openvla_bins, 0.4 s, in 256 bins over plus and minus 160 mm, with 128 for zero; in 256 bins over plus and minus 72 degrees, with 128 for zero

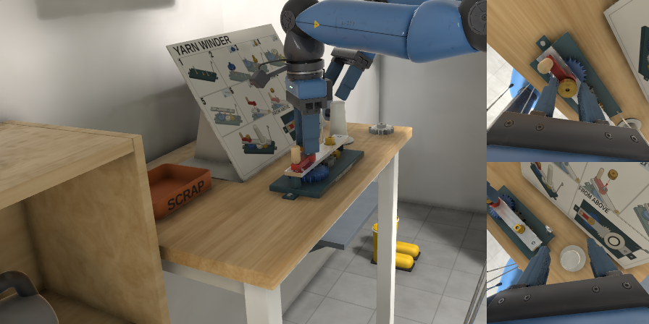R 205 -162 1108, -46 88 10, -37 -29 88, 62. L 119 -35 905, 8 94 33, -17 -31 93, 36. Base. Camera 357, -8 -94 -33

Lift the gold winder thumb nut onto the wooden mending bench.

128 128 128 128 128 128 169 128 128 128 130 151 136 0 128 128 128
